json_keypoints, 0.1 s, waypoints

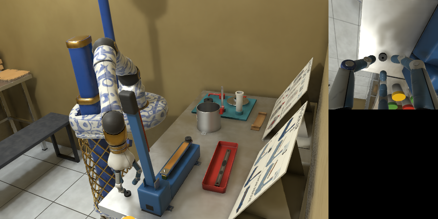R 159 -541 855, 1 -1 -100, 83 -56 1, 41, tips 0 -28 147, 25 14 146, -25 14 147. Base. Camera 476 -1286 1533, -17 88 -45, 98 15 -10
{"arm": {"points": [158.5, -540.1, 975.3, 133.9, -523.5, 855.1, 184.6, -557.9, 855.6], "thumb": [0.0, -28.4, 146.9], "index": [25.2, 14.4, 146.4], "middle": [-24.7, 14.3, 146.7]}, "base": [0.0, 0.0, 0.000]}

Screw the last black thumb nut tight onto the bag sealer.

{"arm": {"points": [157.0, -541.9, 952.4, 133.1, -525.5, 832.1, 182.6, -560.2, 832.7], "index": [24.4, 14.3, 146.2], "middle": [-24.3, 14.3, 146.7]}, "base": [0.6, -0.1, 0.000]}
